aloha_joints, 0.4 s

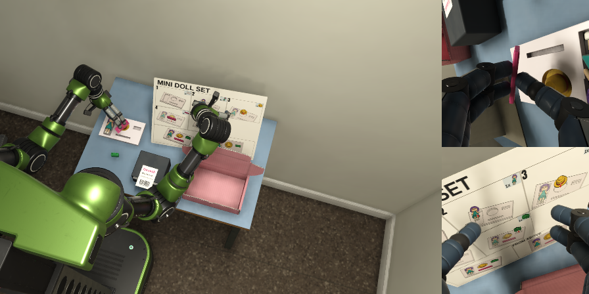R joints 31 18 121 52 -106 89, 581 -392 1081, 60 -14 -78, -23 -97 0, 71, tips 0 -45 145, 12 44 146, -12 43 146. L joints -16 21 83 10 -106 -97, 516 -35 879, -34 -69 -64, 27 58 -77, 1, tips 0 8 145, 12 -10 147, -12 -10 146. Torso joints 626. Base. Camera -129 -522 2477, 38 5 -92, 27 -96 6
[-0.282, 0.367, 1.449, 0.180, -1.852, -1.696, 0.01, 0.000, 0.008, 0.145, 0.012, -0.010, 0.147, -0.012, -0.010, 0.146, 0.539, 0.314, 2.116, 0.913, -1.858, 1.552, 0.56, 0.000, -0.045, 0.145, 0.012, 0.044, 0.146, -0.012, 0.043, 0.146, 0.626, 0.000, 0.000, 0.000]

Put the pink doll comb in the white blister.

[-0.444, 0.325, 1.576, -0.090, -1.709, -2.098, 0.00, 0.000, 0.000, 0.142, 0.012, -0.003, 0.144, -0.012, -0.004, 0.143, 0.535, 0.314, 2.117, 0.908, -1.858, 1.554, 0.57, 0.000, -0.045, 0.145, 0.012, 0.044, 0.146, -0.012, 0.044, 0.146, 0.626, 0.000, 0.000, 0.000]
